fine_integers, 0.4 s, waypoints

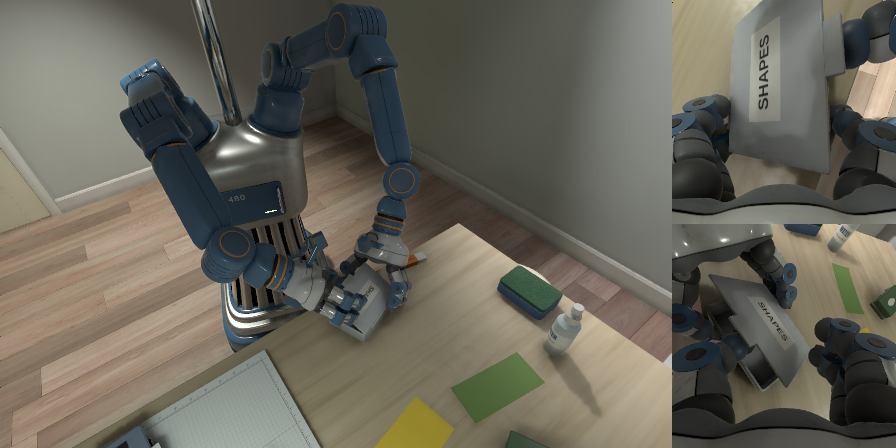R 677 141 77, 20 81 -56, 94 -1 33, 50, tips 0 -37 116, 15 36 118, -15 35 118. L 641 200 26, 48 -45 -75, -74 -66 -8, 80, tips 0 49 115, 16 -54 117, -15 -53 117. Camera 1069 47 608, -73 16 -67, 27 96 -6
67708,14073,7652,-15885,-18733,-11773,4985,0,-3708,11607,1529,3551,11752,-1487,3522,11759,64125,19985,2631,24951,-11605,9804,8003,0,4908,11539,1595,-5429,11683,-1484,-5281,11736

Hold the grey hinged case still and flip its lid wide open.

67796,14218,7940,-15876,-18729,-11773,4976,0,-3673,11607,1529,3520,11786,-1476,3559,11767,63486,20876,4232,25213,-10243,11240,9968,0,6093,11546,1549,-6116,11683,-1484,-5985,11739
